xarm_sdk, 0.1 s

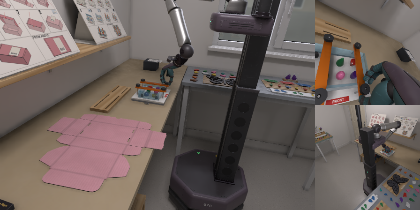R 357 9 865, 0 0 -100, 81 -59 0, 34, tips 15 22 124, 24 72 126, 6 71 126, -10 41 66, -21 39 58. Base. Camera 188 1274 1294, 15 -90 -42, -98 -20 7
arm.set_servo_cartesian([356.9, 8.8, 865.3, -179.9, 0.1, 54.0])
arm.set_gripper_position(303)
arm.move_thumb(15.3, 22.2, 124.2)
arm.move_index(24.2, 71.7, 125.5)
arm.move_middle(6.1, 71.1, 125.6)
arm.move_ring(-10.1, 40.5, 65.7)
arm.move_little(-21.4, 39.5, 57.9)
base.move(0.0, 0.0, 0.0)

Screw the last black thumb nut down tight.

arm.set_servo_cartesian([356.6, 9.3, 865.8, -180.0, -0.1, 89.0])
arm.set_gripper_position(301)
arm.move_thumb(15.3, 22.4, 124.3)
arm.move_index(23.4, 72.3, 125.5)
arm.move_middle(6.1, 71.6, 125.6)
arm.move_ring(-10.1, 40.5, 65.9)
arm.move_little(-20.9, 39.6, 58.7)
base.move(0.1, -0.2, 0.0)
